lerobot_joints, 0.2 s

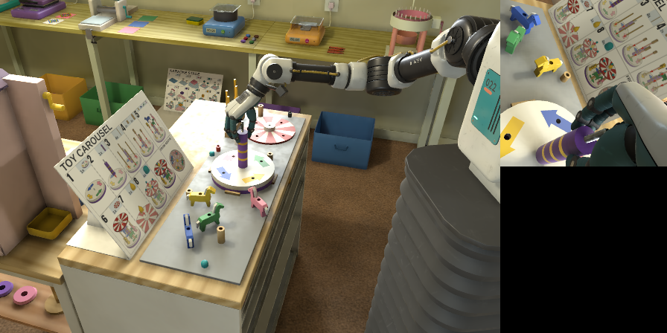R joints 9 54 84 70 -62 -28, 463 -514 953, 0 0 -100, 94 34 0, 23, tips 14 22 124, 24 61 126, 6 60 125, -10 41 58, -22 41 53. Torso joints 449. Base. Camera 560 622 1652, -9 -81 -58, -99 11 0
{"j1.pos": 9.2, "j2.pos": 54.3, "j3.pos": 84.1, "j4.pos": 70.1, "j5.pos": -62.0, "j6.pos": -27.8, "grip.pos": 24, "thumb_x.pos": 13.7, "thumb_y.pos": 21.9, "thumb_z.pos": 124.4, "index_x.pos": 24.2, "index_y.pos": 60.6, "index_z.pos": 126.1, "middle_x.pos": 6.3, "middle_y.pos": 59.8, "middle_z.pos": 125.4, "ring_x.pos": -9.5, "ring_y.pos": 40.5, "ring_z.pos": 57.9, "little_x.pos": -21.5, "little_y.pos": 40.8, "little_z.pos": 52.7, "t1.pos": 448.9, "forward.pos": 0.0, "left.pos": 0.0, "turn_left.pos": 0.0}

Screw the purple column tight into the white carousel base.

{"j1.pos": 3.7, "j2.pos": 54.7, "j3.pos": 90.2, "j4.pos": 59.1, "j5.pos": -56.8, "j6.pos": -7.2, "grip.pos": 9, "thumb_x.pos": 17.0, "thumb_y.pos": 33.5, "thumb_z.pos": 122.3, "index_x.pos": 22.3, "index_y.pos": 51.8, "index_z.pos": 123.1, "middle_x.pos": 6.0, "middle_y.pos": 52.9, "middle_z.pos": 122.6, "ring_x.pos": -10.0, "ring_y.pos": 41.3, "ring_z.pos": 56.7, "little_x.pos": -21.5, "little_y.pos": 41.7, "little_z.pos": 51.1, "t1.pos": 449.0, "forward.pos": 0.0, "left.pos": 0.0, "turn_left.pos": 0.0}
